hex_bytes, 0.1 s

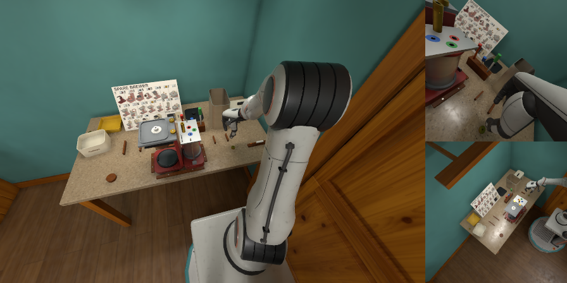R 93 670 630, -1 100 -2, -44 1 90, 25, tips 21 33 177, 21 98 178, 9 62 105, -14 57 94, -30 55 85. Base. Camera 827, 0 77 64, 100 0 0

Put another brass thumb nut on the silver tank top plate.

7907BA8E58028007ECD447FD80E7FE80281680480E7FD7FE800800800800800800800800800
